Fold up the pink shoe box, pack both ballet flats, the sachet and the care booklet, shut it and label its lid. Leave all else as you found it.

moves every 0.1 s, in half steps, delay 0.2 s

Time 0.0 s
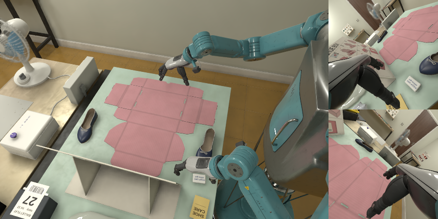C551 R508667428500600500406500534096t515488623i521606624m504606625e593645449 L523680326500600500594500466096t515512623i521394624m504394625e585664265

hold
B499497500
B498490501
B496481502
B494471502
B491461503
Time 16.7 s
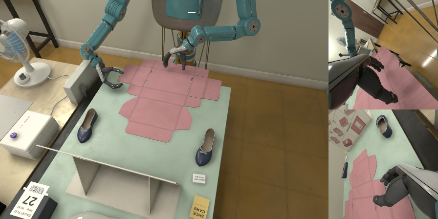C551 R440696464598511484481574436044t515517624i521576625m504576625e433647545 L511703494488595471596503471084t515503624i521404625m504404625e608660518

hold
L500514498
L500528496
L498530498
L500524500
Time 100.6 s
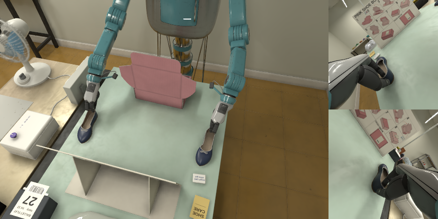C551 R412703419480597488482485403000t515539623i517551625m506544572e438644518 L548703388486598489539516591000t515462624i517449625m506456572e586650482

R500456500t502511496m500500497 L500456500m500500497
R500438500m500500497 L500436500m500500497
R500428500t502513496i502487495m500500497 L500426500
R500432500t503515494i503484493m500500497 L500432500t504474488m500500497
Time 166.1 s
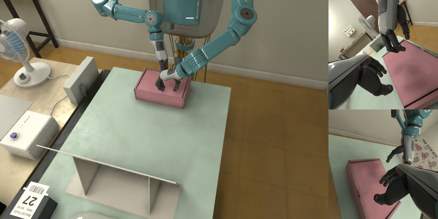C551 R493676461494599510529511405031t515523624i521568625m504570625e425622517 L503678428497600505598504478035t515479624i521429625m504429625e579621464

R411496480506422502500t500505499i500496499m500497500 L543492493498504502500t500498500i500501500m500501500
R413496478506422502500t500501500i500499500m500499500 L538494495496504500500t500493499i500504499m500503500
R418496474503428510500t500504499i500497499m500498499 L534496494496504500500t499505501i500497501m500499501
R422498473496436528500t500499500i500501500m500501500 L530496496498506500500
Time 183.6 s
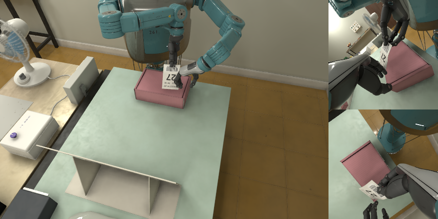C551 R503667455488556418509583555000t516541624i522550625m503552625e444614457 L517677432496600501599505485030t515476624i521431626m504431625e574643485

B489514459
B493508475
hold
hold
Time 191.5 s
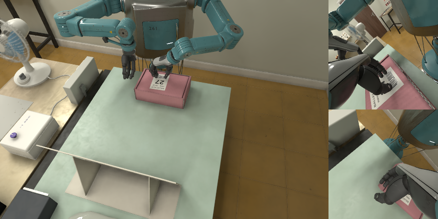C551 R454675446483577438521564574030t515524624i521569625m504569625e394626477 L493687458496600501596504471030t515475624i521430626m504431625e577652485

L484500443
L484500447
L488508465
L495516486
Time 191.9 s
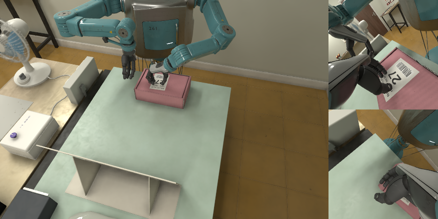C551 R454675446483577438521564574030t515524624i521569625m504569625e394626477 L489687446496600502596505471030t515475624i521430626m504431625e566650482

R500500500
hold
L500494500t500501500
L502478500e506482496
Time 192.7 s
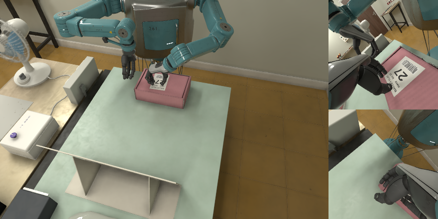C551 R453675445483577438521564574030t515524624i521569625m504569625e394626477 L491679442496600501596504471030t515476624i521430626m504431625e565645480

L637478491e586490526
L637484491e580490530
L625488493e566492529
L607492493e551494524
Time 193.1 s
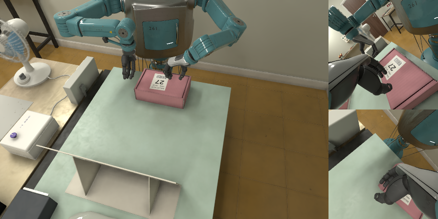C551 R454675445483577438521564574030t515524624i521569625m504569625e394626477 L517672440495600501596505471030t515476624i521430626m504431625e581642485

L565496494
L524498498
hold
hold
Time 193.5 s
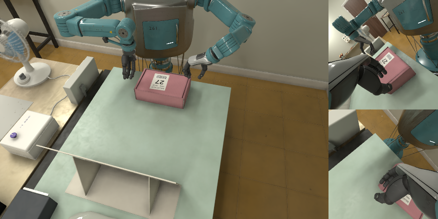C551 R454675445483577438521564574030t515524624i521569625m504569625e394626477 L532671440495600501596505471030t515476624i521430626m504431625e588641488

hold
hold
hold
hold
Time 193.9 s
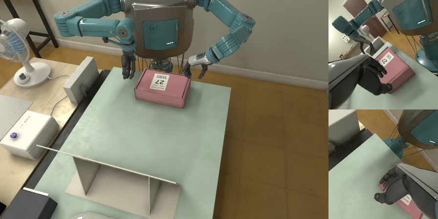C551 R454675445483577438521564574030t515524624i521569625m504569625e394626477 L532671440496600501596505471030t515476624i521430626m504431625e588641488

hold
hold
hold
hold
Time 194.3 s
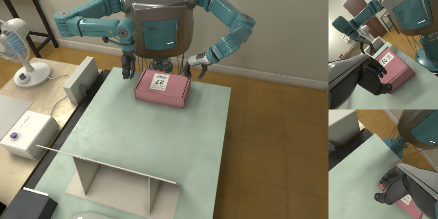C551 R454675445483577438521564574030t515524624i521569625m504569625e394626477 L532671440496600501596504471030t515476624i521430626m504431625e588641488

done
